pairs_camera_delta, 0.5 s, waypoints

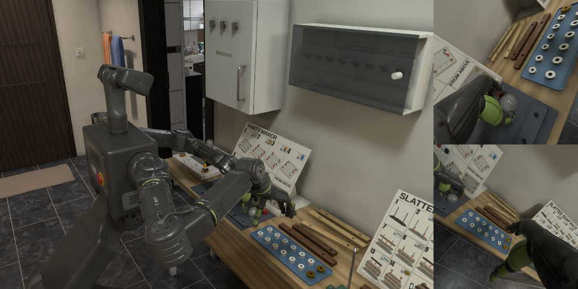R 165 223 1091, -1 92 38, 84 -20 51, 96, tips 15 -12 123, 21 106 124, 4 106 125, -13 107 122, -28 104 102. L 149 267 1435, -1 92 39, -100 1 -4, 24, tips 15 -20 124, 15 -73 125, 7 -43 68, -10 -40 61, -21 -41 55. Base. Camera 831, 0 -92 -38

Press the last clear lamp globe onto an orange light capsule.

R: position x=+0 y=+0 z=+0 rotation rx=+0.1 ry=-0.2 rz=-0.8 thumb thumb_x=+0 thumb_y=+0 thumb_z=+0 | L: position x=-1 y=-34 z=-11 rotation rx=+0.0 ry=-0.2 rz=+0.2 grip=-14 thumb thumb_x=+1 thumb_y=-11 thumb_z=-1 index index_x=+2 index_y=+10 index_z=-1 middle middle_x=+0 middle_y=+0 middle_z=-3 ring ring_x=+0 ring_y=-2 ring_z=-4 little little_x=+0 little_y=-1 little_z=-3 | base forward=+0 left=+0 turn_left=+0.0
